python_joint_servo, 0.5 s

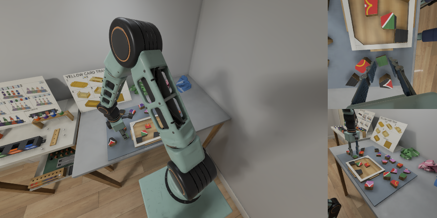R joints -8 37 23 116 -27 32 -48, 418 200 53, 0 0 -100, -99 -16 0, 46. Torso joints 370. Base. Camera -9 103 704, 60 -27 -75, -41 -91 0
arm.servo_j([-0.141, 0.652, 0.409, 2.017, -0.476, 0.566, -0.846])
arm.gripper.move(0.046)
torso.move(0.370)
base.move(0.000, 0.000, 0.000)

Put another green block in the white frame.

arm.servo_j([-0.145, 0.668, 0.400, 2.017, -0.487, 0.548, -0.847])
